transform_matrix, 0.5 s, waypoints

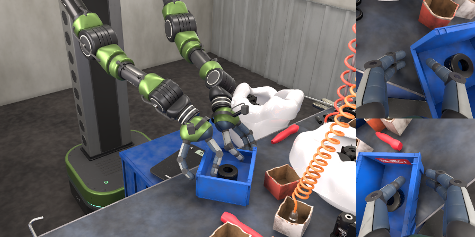R 881 -132 172, 59 -26 -77, -59 -79 -18, 42, tips 0 -30 145, 12 29 146, -12 29 146. L 859 50 151, 67 14 -73, 30 -95 10, 42, tips 0 30 145, 12 -29 147, -12 -29 147. Camera 1487 -622 800, -71 49 -51, 57 82 0
right matrix: 0.560 -0.585 0.587 0.881 -0.557 -0.790 -0.256 -0.132 0.614 -0.183 -0.768 0.172; gripper: 0.042; thumb: 0.000 -0.030 0.145; index: 0.012 0.029 0.146; middle: -0.012 0.029 0.146
left matrix: 0.675 0.303 0.673 0.859 0.287 -0.948 0.140 0.050 0.680 0.099 -0.726 0.151; gripper: 0.042; thumb: 0.000 0.030 0.145; index: 0.012 -0.029 0.147; middle: -0.012 -0.029 0.147

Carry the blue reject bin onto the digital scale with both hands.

right matrix: 0.560 -0.585 0.587 0.881 -0.557 -0.790 -0.256 -0.132 0.613 -0.183 -0.768 0.173; gripper: 0.034; thumb: 0.000 -0.026 0.145; index: 0.012 0.024 0.146; middle: -0.012 0.024 0.146
left matrix: 0.675 0.303 0.673 0.858 0.287 -0.948 0.139 0.050 0.680 0.099 -0.726 0.150; gripper: 0.034; thumb: 0.000 0.026 0.145; index: 0.012 -0.024 0.147; middle: -0.012 -0.024 0.147
